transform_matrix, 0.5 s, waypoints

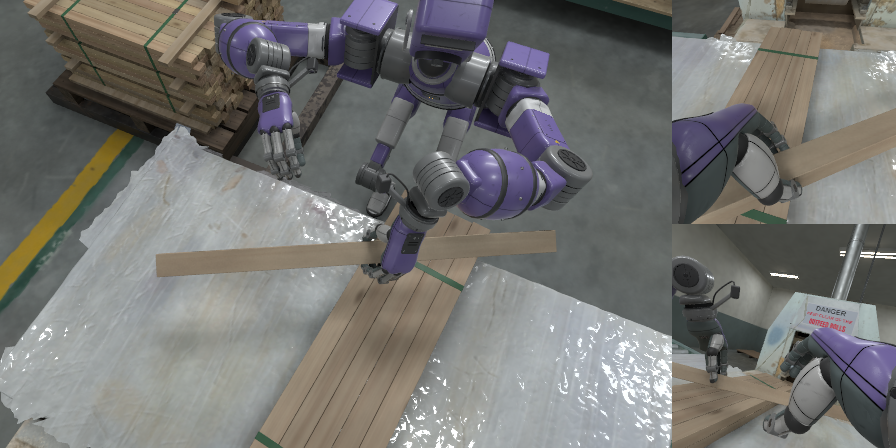R 570 -141 238, 47 53 -71, 73 21 65, 61, tips 15 9 124, 21 84 125, 4 84 125, -13 85 121. L 650 43 165, -11 -53 -84, -84 -40 36, 36, tips 16 -19 124, 21 -71 125, 4 -70 125, -13 -69 122. Camera 976 118 948, -41 -18 -90, -41 91 1
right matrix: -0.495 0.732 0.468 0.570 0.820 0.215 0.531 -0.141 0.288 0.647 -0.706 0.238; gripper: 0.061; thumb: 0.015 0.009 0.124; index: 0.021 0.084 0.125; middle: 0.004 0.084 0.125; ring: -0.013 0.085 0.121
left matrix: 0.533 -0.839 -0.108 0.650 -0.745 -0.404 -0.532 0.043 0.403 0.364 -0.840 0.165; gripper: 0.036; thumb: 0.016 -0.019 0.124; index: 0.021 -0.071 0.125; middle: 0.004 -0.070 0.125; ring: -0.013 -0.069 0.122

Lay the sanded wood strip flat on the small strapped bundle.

right matrix: -0.379 0.870 0.315 0.559 0.859 0.204 0.469 -0.248 0.344 0.449 -0.825 0.263; thumb: 0.015 0.008 0.124; index: 0.021 0.085 0.125; middle: 0.004 0.085 0.125
left matrix: 0.601 -0.771 0.211 0.693 -0.679 -0.632 -0.373 0.075 0.421 0.081 -0.904 0.149; gripper: 0.021; thumb: 0.016 -0.053 0.113; index: 0.020 -0.051 0.119; middle: 0.004 -0.059 0.122; ring: -0.012 -0.065 0.121
